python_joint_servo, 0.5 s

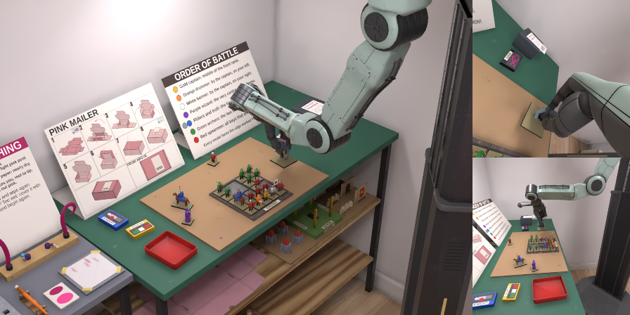R joints 45 20 71 -42 -101 84, 322 -438 121, -20 10 -98, -73 -68 8, 6, tips 19 37 148, 21 73 150, 8 52 80, -13 49 72. Torso joints 830. Base. Camera 287 1518 1370, 8 -83 -55, -100 -9 -1
arm.servo_j([0.784, 0.342, 1.237, -0.731, -1.764, 1.465])
arm.gripper.move(0.006)
arm.move_thumb(0.019, 0.037, 0.148)
arm.move_index(0.021, 0.073, 0.150)
arm.move_middle(0.008, 0.052, 0.080)
arm.move_ring(-0.013, 0.049, 0.072)
torso.move(0.830)
base.move(0.000, 0.000, 0.000)

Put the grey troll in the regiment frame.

arm.servo_j([0.640, 0.146, 1.565, -0.726, -1.516, 1.001])
arm.gripper.move(0.000)
arm.move_thumb(0.021, 0.052, 0.144)
arm.move_index(0.023, 0.059, 0.146)
arm.move_middle(0.009, 0.053, 0.076)
arm.move_ring(-0.013, 0.051, 0.068)
